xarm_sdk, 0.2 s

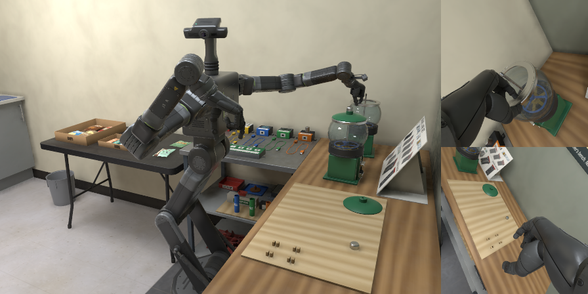R 262 -507 404, 0 0 -100, 88 48 0, 36, tips 15 12 125, 15 81 126, 6 44 74, -10 41 66, -21 39 60. L 588 543 297, 7 14 -99, -51 -85 -15, 4, tips 15 -33 123, 16 -61 125, 7 -45 63, -10 -43 56, -22 -41 51. Base. Camera 617 -1427 718, -36 87 -33, 93 38 -2
right.set_servo_cartesian([261.7, -507.1, 404.0, 180.0, -0.1, 118.7])
right.set_gripper_position(317)
right.move_thumb(15.0, 11.8, 124.7)
right.move_index(15.4, 81.4, 125.8)
right.move_middle(6.3, 43.7, 74.0)
right.move_ring(-9.6, 40.5, 65.9)
right.move_little(-20.9, 38.7, 59.8)
left.set_servo_cartesian([587.6, 542.7, 296.8, -171.1, 0.6, -31.0])
left.set_gripper_position(40)
left.move_thumb(15.3, -33.3, 123.5)
left.move_index(15.7, -60.5, 125.5)
left.move_middle(6.6, -45.0, 62.9)
left.move_ring(-9.9, -42.9, 55.7)
left.move_little(-21.7, -41.4, 50.8)
base.move(0.0, 0.0, 0.0)

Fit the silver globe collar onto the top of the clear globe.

right.set_servo_cartesian([261.4, -507.1, 404.1, 180.0, -0.1, 118.7])
right.set_gripper_position(316)
right.move_thumb(15.7, 11.1, 124.7)
right.move_middle(6.3, 43.7, 73.9)
right.move_ring(-9.7, 40.9, 65.8)
right.move_little(-20.6, 38.6, 59.9)
left.set_servo_cartesian([587.6, 542.8, 295.4, -171.0, 0.6, -31.0])
left.set_gripper_position(5)
left.move_thumb(20.7, -70.8, 104.0)
left.move_index(24.5, -19.6, 100.5)
left.move_middle(6.5, -45.2, 63.3)
left.move_ring(-10.2, -42.3, 56.0)
left.move_little(-21.1, -40.6, 51.5)
base.move(0.0, -0.1, 0.0)
